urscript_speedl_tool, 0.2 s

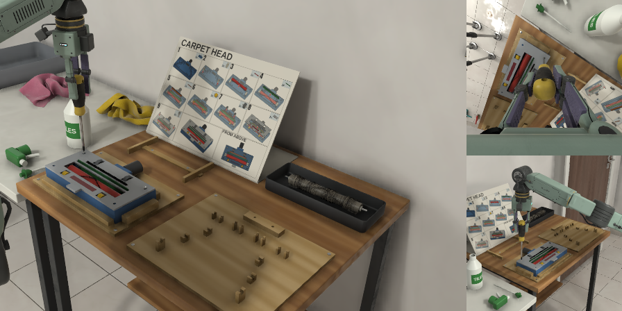R -355 487 1183, 0 100 0, 18 0 98, 31. Base. Camera 706, 2 48 87, 100 -4 0

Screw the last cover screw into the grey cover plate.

speedl(in_tool([0.005, 0.003, 0.021, 0.00, 0.00, 0.25]), a=5)
rq_move(209)
set_base([0.000, 0.000, 0.00])
